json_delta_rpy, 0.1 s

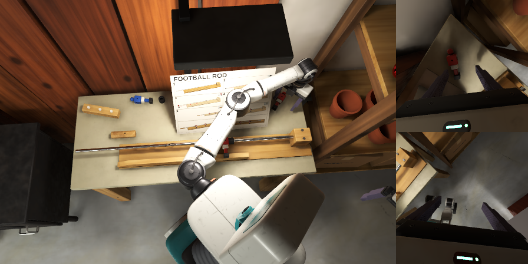R 414 -258 303, 0 0 -100, 0 -100 0, 128. L 621 246 50, -7 -1 -100, 16 -99 0, 84. Base. Camera -57 92 1216, 23 25 -94, 74 -67 0

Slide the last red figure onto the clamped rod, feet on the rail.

{"left": {"position": {"x": -0.5, "y": 0.6, "z": -10.4}}}
